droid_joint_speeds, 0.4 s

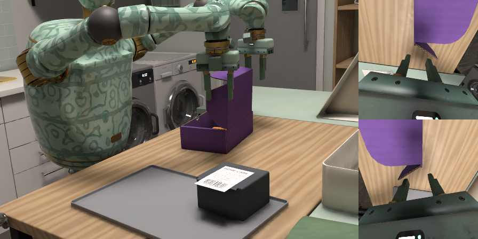R joints 124 12 -110 67 -96 104 -84, 583 -72 185, 1 1 -100, 98 20 1, 50. L joints 130 32 -119 76 -94 102 -97, 582 232 187, 0 -1 -100, -98 20 0, 40. Torso joints 266. Base. Camera 1077 -1191 459, -47 84 -26, 88 47 -6

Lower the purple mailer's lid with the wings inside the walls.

[-0.01, -0.09, 0.01, -0.06, 0.01, 0.01, 0.01, 0.40, -0.01, -0.05, 0.03, 0.01, 0.01, -0.01, 0.05, 0.40, 0.000, 0.000, 0.000, 0.000]
